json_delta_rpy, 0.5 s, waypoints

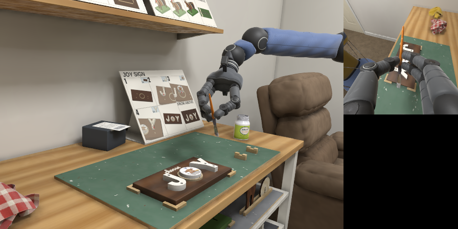R 650 -4 187, -22 77 -60, 97 26 -1, 2, tips 0 -13 176, 15 11 177, -15 11 178. Base. Camera 238 725 345, 60 -78 -20, -79 -62 5

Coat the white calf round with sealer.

{"arm": {"position": {"x": -34.0, "y": 128.2, "z": -27.6}, "rotation": {"roll": -4.5, "pitch": -1.2, "yaw": 4.1}, "grip": 0.00, "thumb": {"thumb_x": 0.0, "thumb_y": 23.2, "thumb_z": -11.3}, "index": {"index_x": 0.0, "index_y": -19.0, "index_z": -8.9}, "middle": {"middle_x": 0.0, "middle_y": -20.7, "middle_z": -9.8}}}
